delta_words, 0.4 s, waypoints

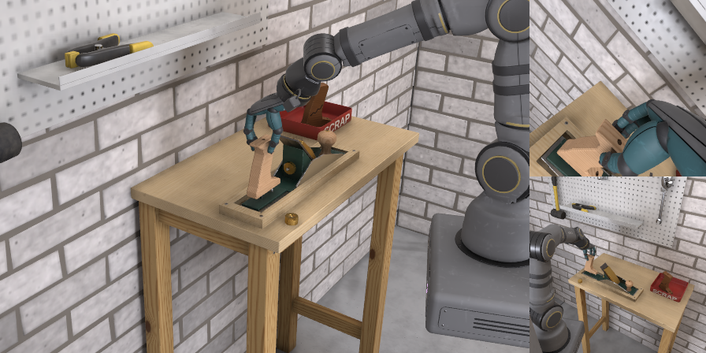R 12 538 1233, -1 100 0, -82 -1 57, 19, tips 12 23 104, 20 54 105, 5 55 105. Base. Camera 669, 1 44 90, 100 -3 0

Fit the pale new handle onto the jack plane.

R down 18 close 15t502519494i498490497m500492496
